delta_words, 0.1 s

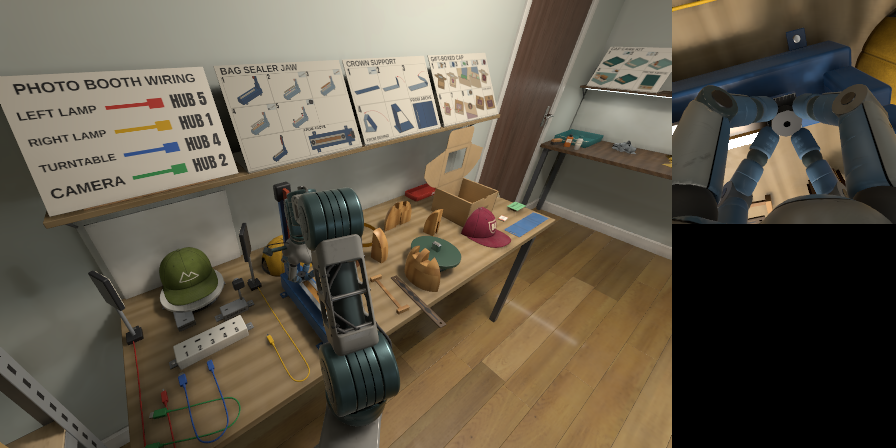R -110 644 690, -5 99 13, 40 -10 91, 26, tips 0 -21 157, 24 0 158, 0 23 158, -20 0 157. Base. Head -52 33. Camera 750, 0 55 84, 100 0 0

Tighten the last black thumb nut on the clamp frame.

R away 2 tipnear 1 ccw 5 open 10t500495500i505500499m500505499r493500500 B500500500 E500501
